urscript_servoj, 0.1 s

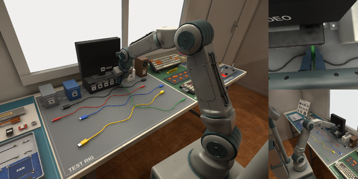R joints -18 25 -6 96 -1 35 7, 654 128 45, 42 4 -91, 12 -99 1, 8. Torso joints 340. Camera -73 477 505, 71 -45 -54, -51 -86 4
servoj([-0.3149, 0.4399, -0.1098, 1.6738, -0.0103, 0.6025, 0.1158])
rq_move(236)
set_torso([0.340])

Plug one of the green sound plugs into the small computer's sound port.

servoj([-0.3180, 0.4373, -0.1104, 1.6791, -0.0111, 0.6003, 0.1188])
rq_move(180)
